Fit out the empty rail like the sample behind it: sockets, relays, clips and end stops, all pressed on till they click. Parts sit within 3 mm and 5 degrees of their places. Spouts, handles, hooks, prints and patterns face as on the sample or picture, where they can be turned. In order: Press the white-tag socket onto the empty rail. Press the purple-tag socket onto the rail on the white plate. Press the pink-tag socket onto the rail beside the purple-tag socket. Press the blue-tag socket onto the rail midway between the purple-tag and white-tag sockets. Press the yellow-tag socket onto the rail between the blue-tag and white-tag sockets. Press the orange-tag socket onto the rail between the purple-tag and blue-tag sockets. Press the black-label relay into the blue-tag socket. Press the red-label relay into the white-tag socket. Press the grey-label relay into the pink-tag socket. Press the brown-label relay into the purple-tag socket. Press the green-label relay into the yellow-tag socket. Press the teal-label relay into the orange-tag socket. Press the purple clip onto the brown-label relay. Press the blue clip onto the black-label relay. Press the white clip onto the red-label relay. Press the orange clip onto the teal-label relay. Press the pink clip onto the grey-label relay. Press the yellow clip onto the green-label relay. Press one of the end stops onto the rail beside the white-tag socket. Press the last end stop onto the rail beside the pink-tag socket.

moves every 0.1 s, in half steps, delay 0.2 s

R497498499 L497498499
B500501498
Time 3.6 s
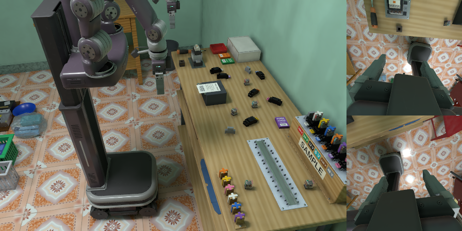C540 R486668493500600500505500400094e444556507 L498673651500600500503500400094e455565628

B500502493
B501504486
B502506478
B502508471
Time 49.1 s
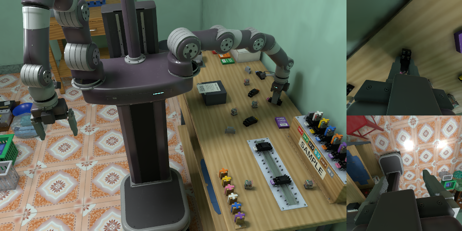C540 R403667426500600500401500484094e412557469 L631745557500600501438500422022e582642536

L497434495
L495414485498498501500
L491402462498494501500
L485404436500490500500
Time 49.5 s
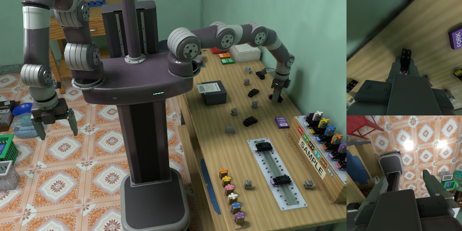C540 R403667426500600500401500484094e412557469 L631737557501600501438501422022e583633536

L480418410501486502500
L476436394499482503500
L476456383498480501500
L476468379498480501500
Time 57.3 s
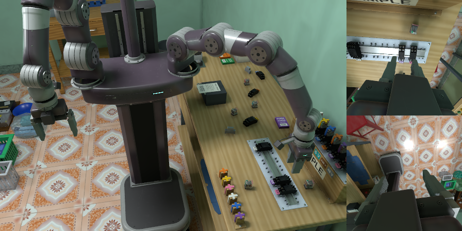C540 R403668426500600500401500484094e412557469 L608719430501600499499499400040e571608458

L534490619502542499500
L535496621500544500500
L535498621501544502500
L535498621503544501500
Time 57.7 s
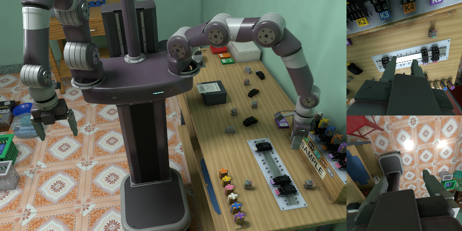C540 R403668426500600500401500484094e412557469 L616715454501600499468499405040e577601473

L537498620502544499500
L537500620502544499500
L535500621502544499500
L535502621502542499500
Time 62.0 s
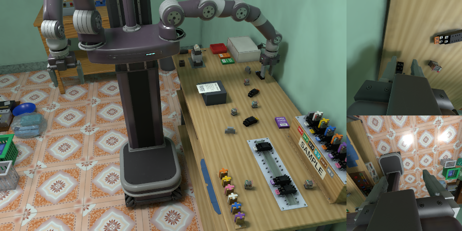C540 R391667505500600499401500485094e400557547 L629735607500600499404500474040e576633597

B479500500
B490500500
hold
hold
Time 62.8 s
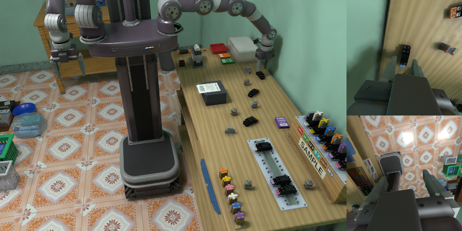C540 R389668518500600500401500485094e398557561 L627735620500600500404500474040e574633611

L496512502
L496518500
L496522500
L496524502
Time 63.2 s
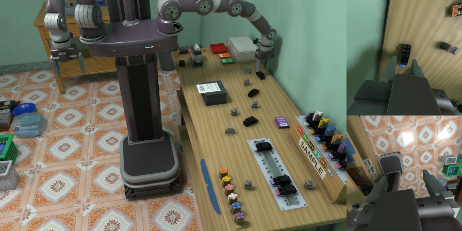C540 R389667519500600500401500485094e398557561 L627736621500600500404500474040e574634612

L496528502
L498522501
L499516498
L499508498
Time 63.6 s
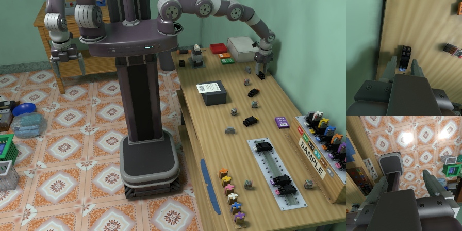C540 R389667518500600500401500485094e398557561 L626742621500600500404499474040e573640612

L497504499
L498500501
hold
hold
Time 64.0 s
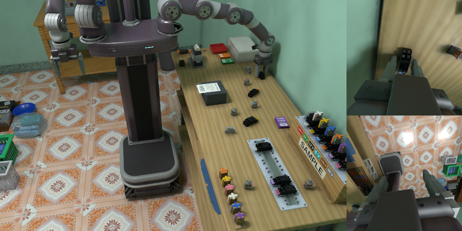C540 R389667518500600500401500485094e398557561 L627745621500600500404500474040e573644612

L497498499500500500460
hold
hold
hold
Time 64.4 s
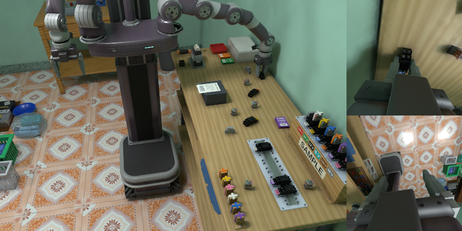C540 R389667518500600500401500485094e398557561 L626745621500600500404500474022e573644612

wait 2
L498482501
L497464499
L495446489500496500500
L488440475500490500500
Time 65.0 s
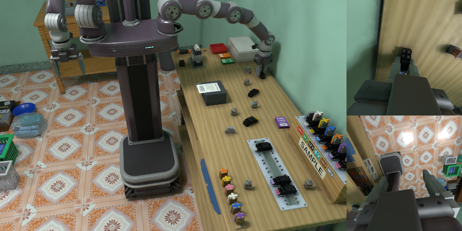C540 R389667518500600500401500485094e398557561 L627743621500600500404500474022e573642612

L477448442500478500500
L465464412500466500500
L458478392500458500500
L456488384498452501500
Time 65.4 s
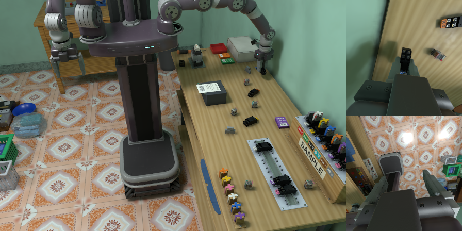C540 R389667519500600500401500485094e398557561 L623732613501600500407501462022e574626608

L455492382498452501500
L455492382498452501500
L452492381498452501500
L452494381498450501500
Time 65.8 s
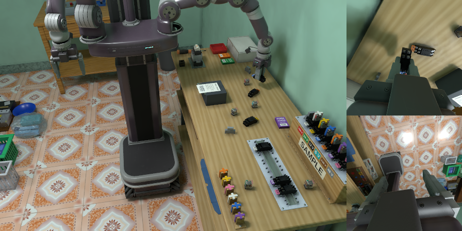C540 R389667518500600500401500485094e398557561 L614730589501600500426501433022e573615594

L455494382498450501500
L455494382498452501500
L454492380498452501500
L454492380498452501500
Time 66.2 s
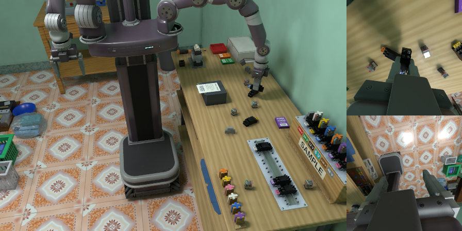C540 R389667518500600500401500485094e398557561 L606728567501600501451501413022e569611577

L455492382498452501500
L455494386498452501500
L459496395497456499500
L465500412497464499500
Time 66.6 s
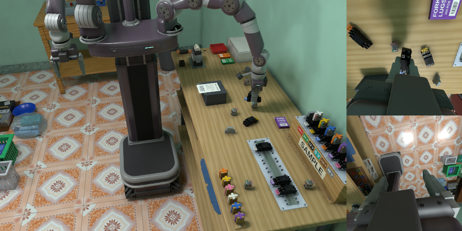C540 R389668518500600500401500485094e398557562 L596727541500600501484501401022e563611560

L474508437498474501500
L484512461498484501500
L491508482
hold
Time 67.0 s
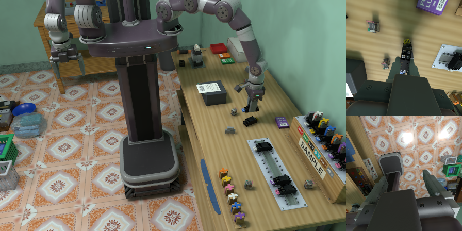C540 R389668518500600500401500485094e398557562 L589728523500600500511500401022e556614549

hold
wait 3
L499498503
hold
hold
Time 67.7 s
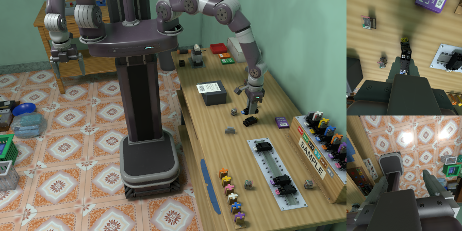C540 R389668518500600500401500485094e398557562 L588729520500600500514500401022e556615548

hold
B503500500
B510500500
B521500500
B533500500
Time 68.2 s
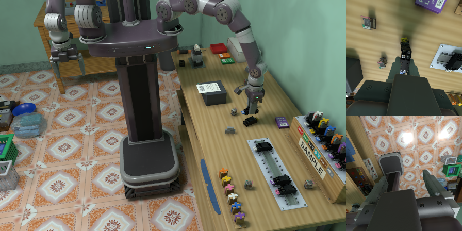C540 R389667518500600499401500485094e398557561 L588729520500600500514500401022e556615547

B543500500
B550500500
B556500500
B560500500
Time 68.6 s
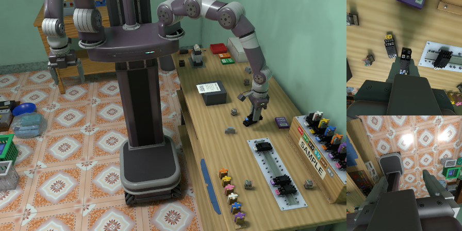C540 R392667503500600499401500485094e400557548 L591729505500600500514500401022e558616535

L498498501500498500500 B562499500
L498498501 B561499499
B557500499
B552500500
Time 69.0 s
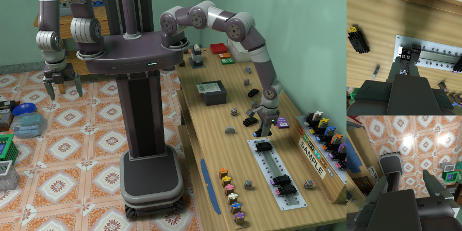C540 R395667477500600500401500485094e404557523 L594729479500600500515500401022e561616509

B546500500
B537500500
B526500500
B515500500
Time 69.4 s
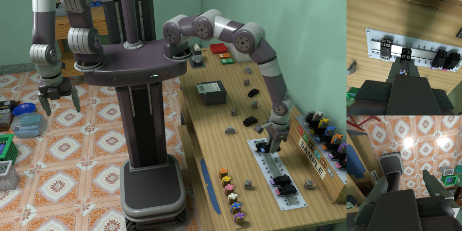C540 R398668455500600500401500485094e407557501 L597729457500600500515500401022e565615487

hold
hold
hold
hold
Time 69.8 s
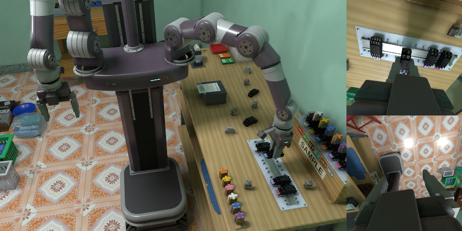C540 R399668450500600500401500485094e408557494 L598729452500600500515500401022e566615479

hold
hold
hold
hold
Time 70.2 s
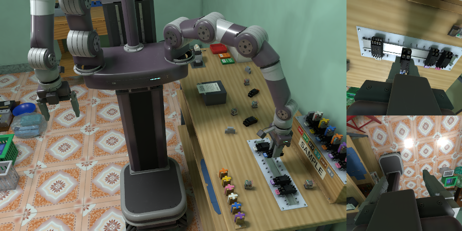C540 R399668450500600500401500485094e408557493 L598729452500600500515500401022e566616479

L499512503
L497528499
L499534498
L499528498
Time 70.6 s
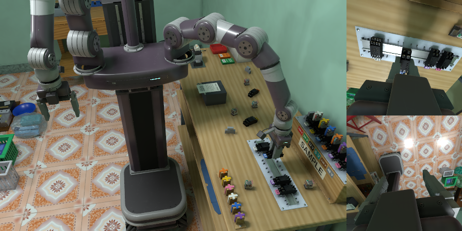C540 R399667450500600500401500485094e408557494 L598731452500600500515500401022e566617479

L498516501
hold
hold
hold
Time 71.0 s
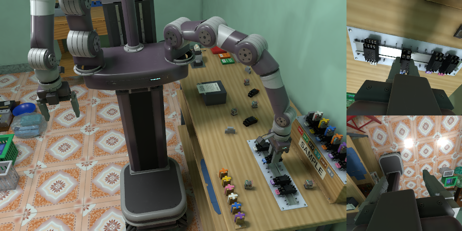C540 R399668450500600500401500485094e408557493 L598737451500600500515500401022e566623478

L496500500
L495504498
L495510498
L497514499
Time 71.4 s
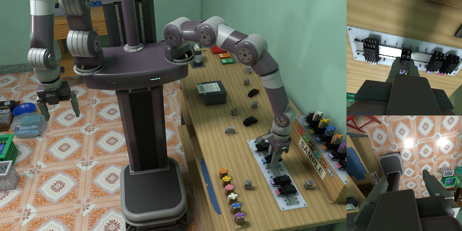C540 R399668450500600500401500485094e408557493 L598737451500600500515500401022e566623478

L498516501
L499512503
L502508504
L502506504
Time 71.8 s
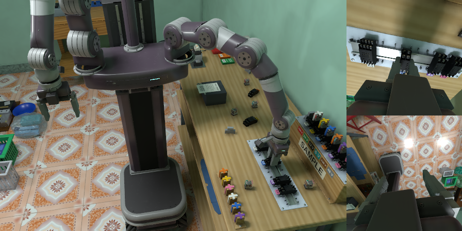C540 R399668450500600500401500485094e408557493 L597741451500600500515500401022e566626478

L501504502
L498504501
hold
hold
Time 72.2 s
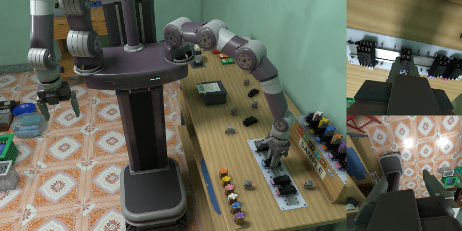C540 R399668450500600500401500485094e408557493 L598743451500600500515500401022e566628478

hold
L498502501
L498508501
L498512501
L498518501
L499524503
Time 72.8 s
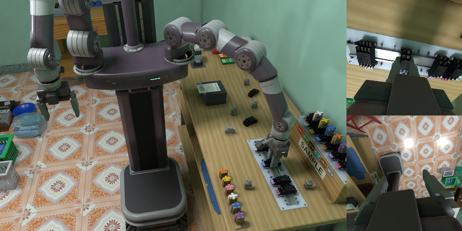C540 R399668450500600500401500485094e408557493 L598743451500600500515500401022e566629478

L499526503
L499528503
L498524501
L498516501
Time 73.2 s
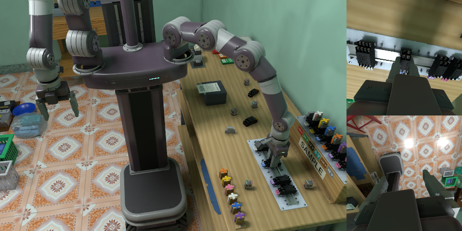C540 R398668450500600499401500485094e408557493 L598743451500600500514500401022e566630478

L498506501
L498500501
L498494501
hold
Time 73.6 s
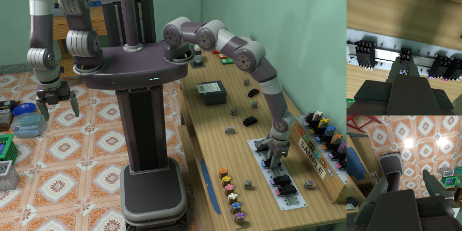C540 R399668450500600500401500485094e408557493 L598743451500600500514500401022e566629478

hold
L498494501500500500510
L498496501500500500506
L497498504
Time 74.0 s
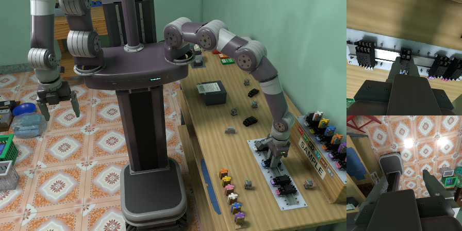C540 R399667450500600500401500485094e408557493 L598743451500600500514500401022e566629478

hold
hold
hold
hold
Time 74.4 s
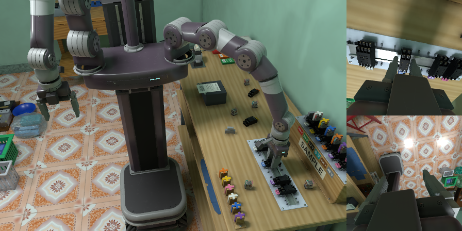C540 R399667450500600500401500485094e408557493 L598743451500600500514500401032e566628478

L498498501
hold
hold
L498484501
L497468504500502500500
